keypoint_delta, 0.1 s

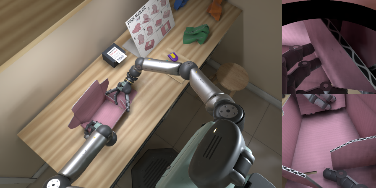R -103 1148 440, -52 41 -75, -80 7 59, 126, tips 0 -96 132, 23 89 140, 0 101 131, -23 -4 139. L -239 1126 277, -58 72 39, -56 0 -83, 25, tips 0 24 145, 23 -30 149, 0 -19 149, -23 19 115. Base. Camera 1999, 5 91 40, 100 -5 0

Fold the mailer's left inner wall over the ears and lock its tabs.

R499507498501499500501501500t500500500i500499501m500500500r500507505 L498504497508502511491502486t500480491i500508499m500508499r500494510 B500500500
